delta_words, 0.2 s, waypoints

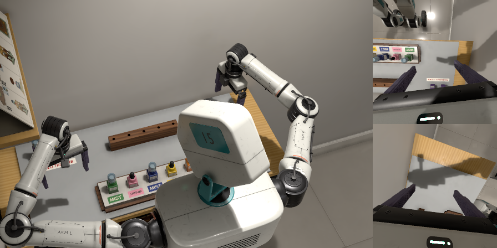R 263 1569 1285, 0 100 0, 49 0 -87, 128. L -293 1493 885, 0 100 0, -86 0 -51, 128. Base. Camera 1728, 5 80 60, 100 -7 0

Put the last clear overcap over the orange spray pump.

done
